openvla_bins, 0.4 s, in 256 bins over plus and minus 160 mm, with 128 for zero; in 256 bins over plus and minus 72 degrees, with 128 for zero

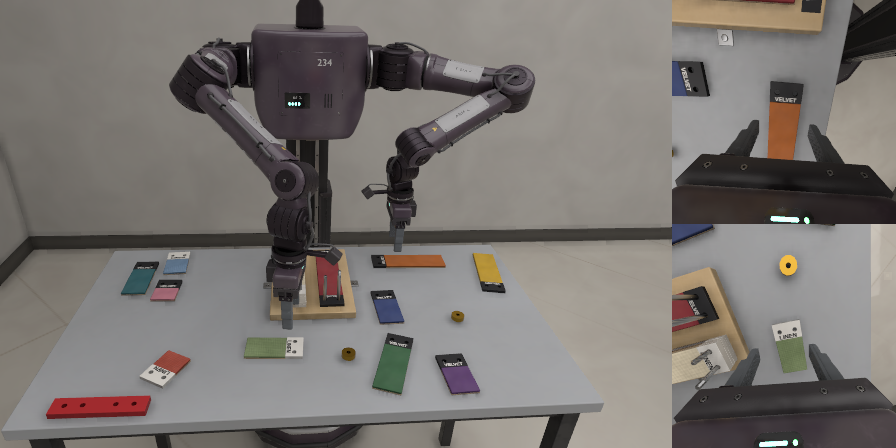R -92 178 976, -3 88 47, -9 47 -88, 70. L 162 43 1298, -3 88 47, -5 -47 88, 70. Base. Camera 1553, 3 -88 -47

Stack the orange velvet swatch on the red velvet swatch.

129 145 130 128 120 124 162 128 128 128 128 128 128 162 128 128 128
